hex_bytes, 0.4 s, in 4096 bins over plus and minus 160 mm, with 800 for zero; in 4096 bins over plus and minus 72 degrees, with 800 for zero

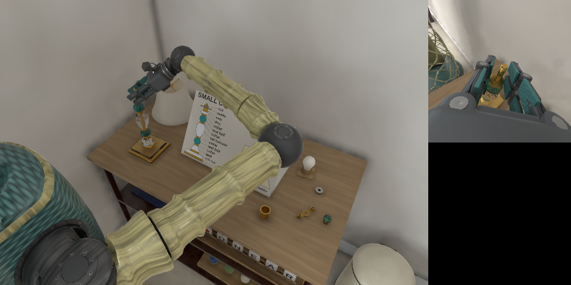R -308 655 906, -81 57 -11, -13 0 99, 29. Base. Camera 943, -2 71 70, 100 3 0

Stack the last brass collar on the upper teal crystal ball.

7BD801829800800800D66800800800
